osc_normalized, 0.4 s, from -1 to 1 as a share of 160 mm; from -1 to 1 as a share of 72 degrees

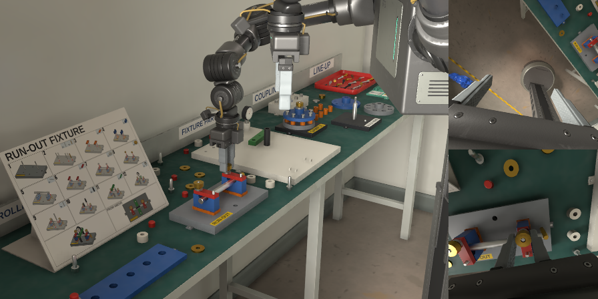R 514 -173 81, 0 0 -100, -50 -87 0, 27. L 400 330 442, 0 0 -100, 0 -100 0, 110. Base. Camera 486 1482 781, 2 -93 -37, -100 -2 0

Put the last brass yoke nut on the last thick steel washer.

[0.000, 0.000, -0.002, -0.004, 0.001, -0.626, 0.62, 0.000, 0.000, 0.000, 0.000, 0.000, 0.000, -1.00, 0.000, 0.000, 0.000]
